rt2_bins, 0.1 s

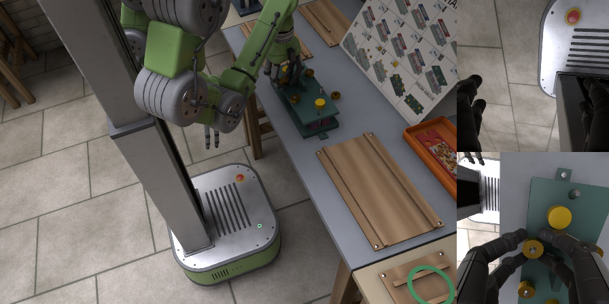R 317 -16 881, 0 0 -100, 99 14 0, 13, tips 18 -14 146, 18 14 147, -18 15 146, -18 -15 147. L 66 215 525, -24 12 -96, -2 -99 -12, 126, tips 18 74 147, 18 -74 147, -18 -74 147, -18 74 147. Base. Camera 21 -769 1601, 7 62 -78, 94 -30 -15

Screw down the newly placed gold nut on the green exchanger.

0 128 128 130 128 128 149 230 128 128 128 128 128 128 128 128 128 128 128 128 128 128 128 128 128 128 0 128 128 128 128 128 128 128 128 128 128 128 128 128 128 128
